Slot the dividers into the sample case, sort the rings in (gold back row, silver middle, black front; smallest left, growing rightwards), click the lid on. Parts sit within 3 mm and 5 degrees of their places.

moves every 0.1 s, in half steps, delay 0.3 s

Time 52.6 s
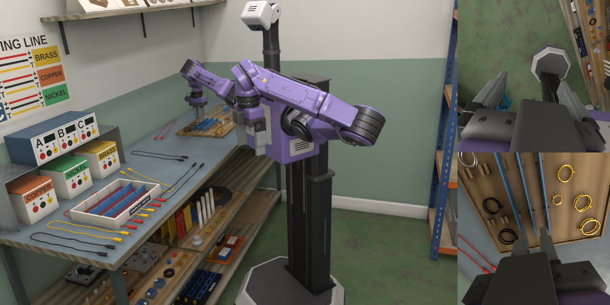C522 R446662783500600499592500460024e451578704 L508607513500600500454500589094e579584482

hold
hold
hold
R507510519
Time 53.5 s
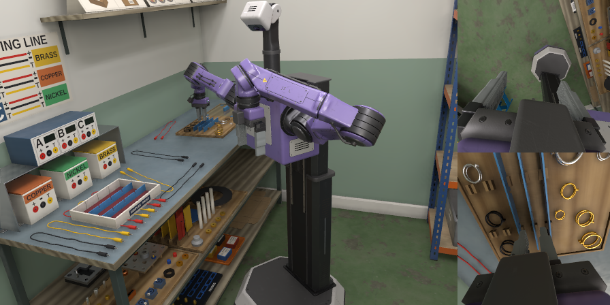C522 R448665789500600500592500461024e454583710 L508607513500600500454500589094e579584482

R507536517
R504530507
R501520502
hold
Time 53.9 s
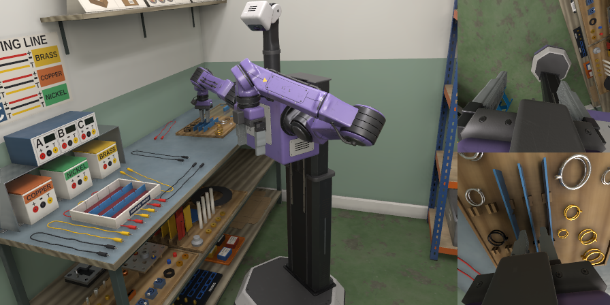C522 R451670796500600500592500461024e460591717 L508607513500600500454500589094e579584482

hold
hold
hold
R500500500500500500477
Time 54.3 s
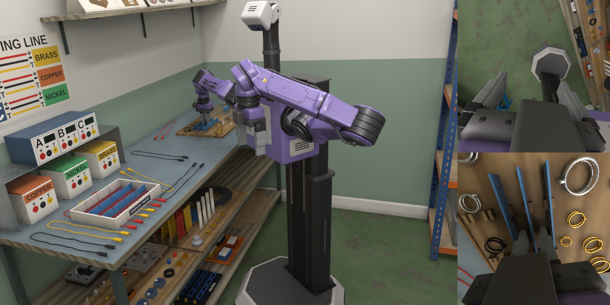C522 R452675797500600500592500461024e461593718 L508607513500600500454500589094e579584482

hold
hold
hold
R500498500
R500496500
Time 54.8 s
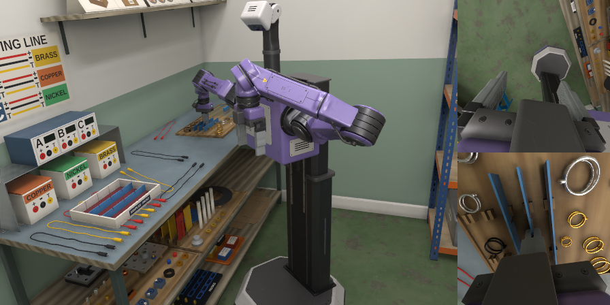C522 R452675797500600500592500461002e461593718 L508607513500600500454500589094e579584482

R500488500
R500480500
R500466500
R500452500
R496440486500496500500
R487436460500490500500
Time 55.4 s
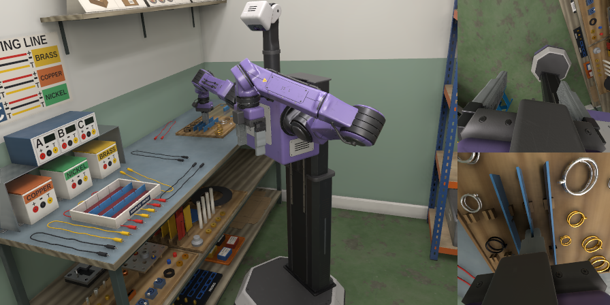C522 R452674798500600500592500461002e461593718 L508607513500600500454500589094e579584482

R475442425500484500500
R464458393499478498500
R458474370499474498500e433426392
R455486361499472498500e439434383
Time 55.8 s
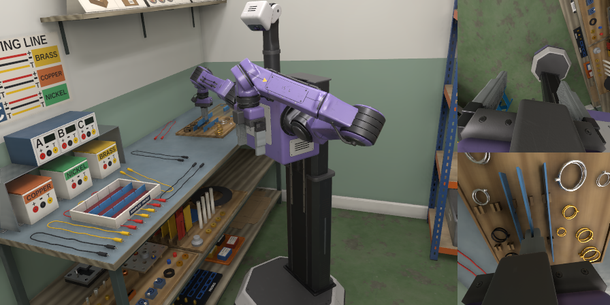C522 R451665796499600500593501463002e458587715 L508607513500600500454500589094e579584482

R454494356498470499500e448444382
R452498356498470499500
R452500354496470499500
R452502354498472499500
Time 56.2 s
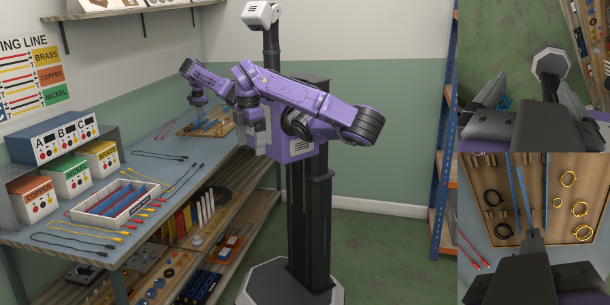C522 R445659777500600501597501476002e448574698 L508607513500600500454500589094e579584482

R454502354498472499500
R454502356498472499500e492470381
R454500356499472498500
R452500356499470498500
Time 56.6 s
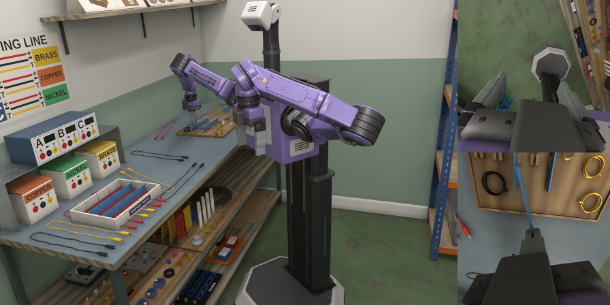C522 R437659754499600501600501492002e442566679 L508607513500600500454500589094e579584482

R452502356498470499500
R452502356498470499500e523484390
R454502356498472499500e529488392
R454500356498472499500e534492393
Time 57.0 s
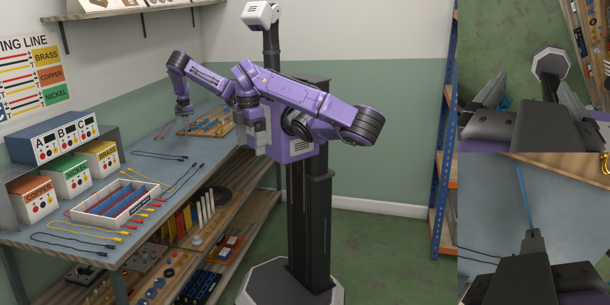C522 R431659734500600501600500505002e442561659 L508607513500600500454500589094e579584482

R454502356498472499500e541494400
R452500356498472499500e545496407
R452502356498472499500e548500412
R452500356498470499500e549500421
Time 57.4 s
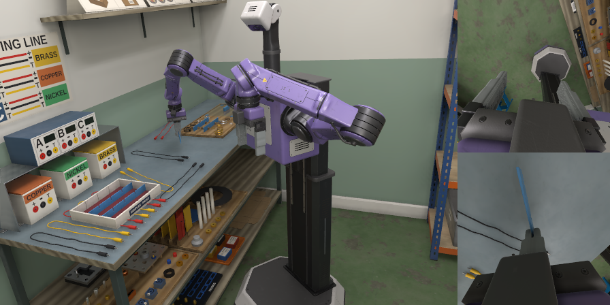C522 R423659711500600501598500521002e447559641 L508607513500600500454500589094e579584482

R452502356498470499500e550488444
R452502356498470499500e549474469
R452500356498472499500e545466491
R451500358498472499500e536466505
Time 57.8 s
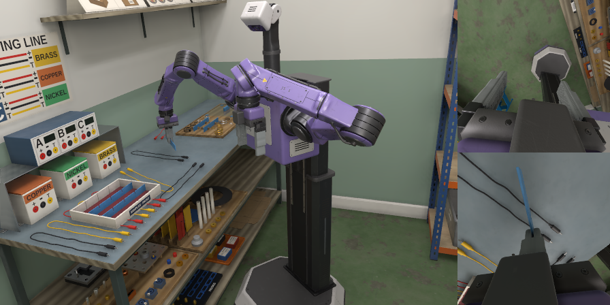C522 R416659688500600501593500536002e454559626 L508607513500600500454500589094e579584482

R451498358499472502500e526470512
R451498358499472502500e514476515
R450498355499472502500e503484518
R450498355498470501500e493496515
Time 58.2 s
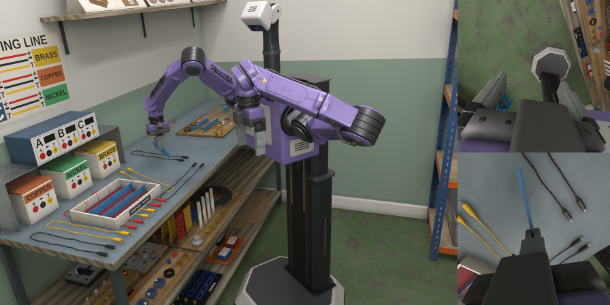C522 R407659662501600500585499553002e462555622 L508607513500600500454500589094e579584482

R452500356498470499500e484506510
R451498358498472499500e480518498
R453500358498472499500e477530487
R451500358498472501500e471536485
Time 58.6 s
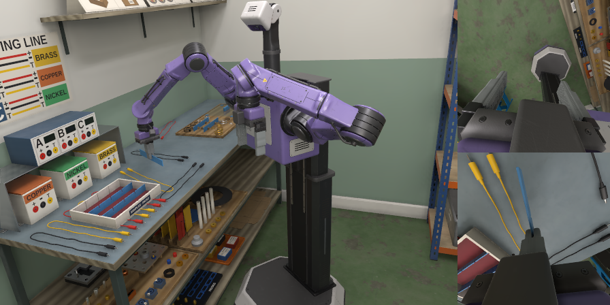C522 R399659638500600501575499566002e463552624 L508607513500600500454500589094e579584482

R453500358499472502500e468546480
R453500360499472502500e466556475
R454504363499472502500e466568469
R457506368498474501500e464576468
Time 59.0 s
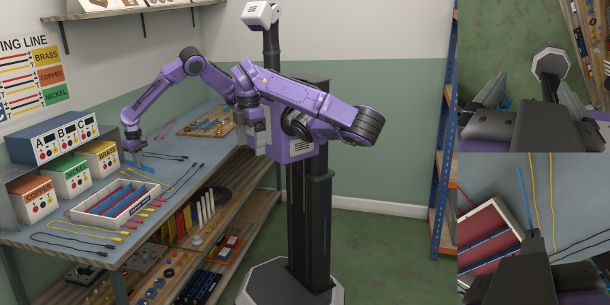C522 R392659615501600500564499577002e460556623 L508607513500600500454500589094e579584482

R459512379498476499500
R464516393498478499500
R472522414499484502500
R479530437499488502500
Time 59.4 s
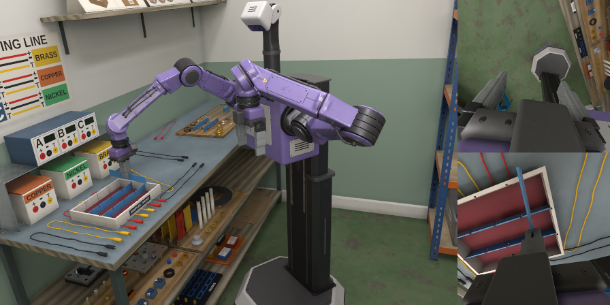C522 R384660592500600501551499586002e454566618 L508607513500600500454500589094e579584482

R487530460
hold
hold
hold
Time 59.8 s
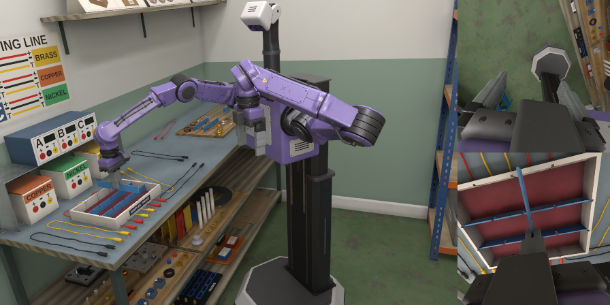C522 R379663577500600501542499591002e449580615 L508607513500600500454500589094e579584482

R500500500
hold
hold
R500502500497500495500
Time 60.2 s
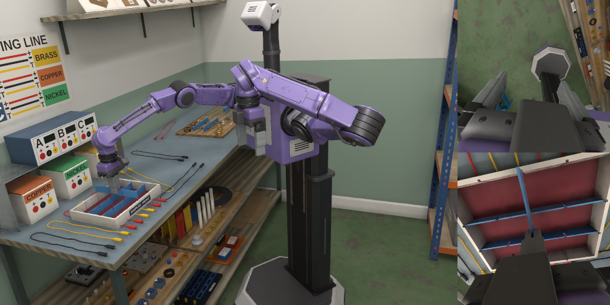C522 R378665574500600500541500591002e447584614 L508607513500600500454500589094e579584482

R502504501496500493500
R502508501
R500512500
R498512499
R498510501
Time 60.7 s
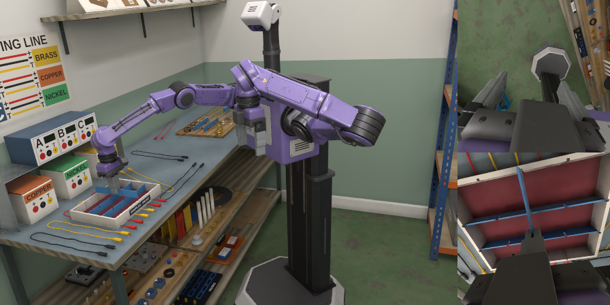C522 R378665574502600499541500591002e447585615 L508607513500600500454500589094e579584482

R498508501501500502500
R499510502501500504500
hold
R500502500501500502500
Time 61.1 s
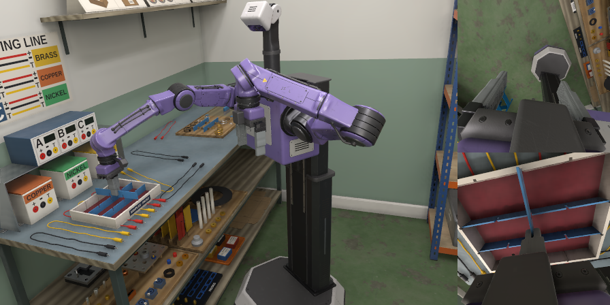C522 R378667574503600499541500591002e446587616 L508607513500600500454500589094e579584482

hold
hold
hold
R500512500
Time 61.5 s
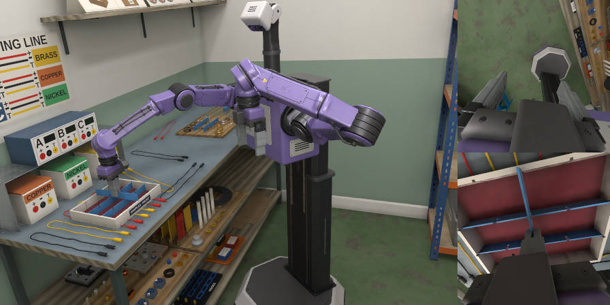C522 R378668574501600499541500591002e446587615 L508607513500600500454500589094e579584482

R502522501501500502500
R502534501
R502536501
R502534501
R500526500
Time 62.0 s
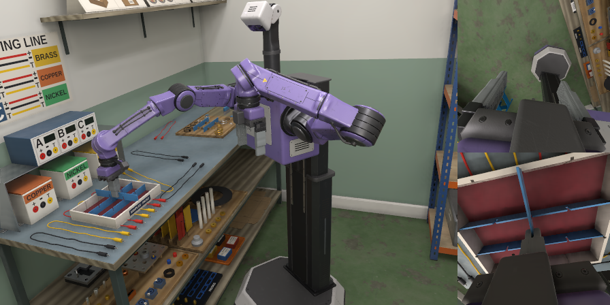C522 R378669574501600500541500591002e446588615 L508607513500600500454500589094e579584482

hold
hold
hold
hold
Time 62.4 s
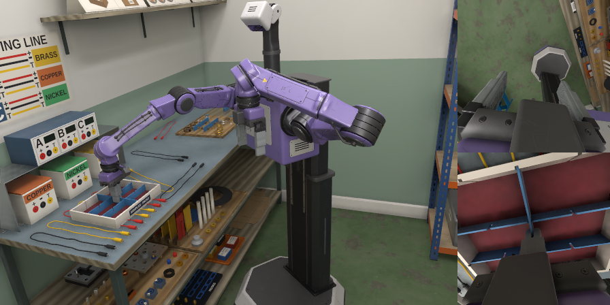C522 R378675574500600500541500591002e446590614 L508607513500600500454500589094e579584482

hold
R500504500500500500518
hold
hold
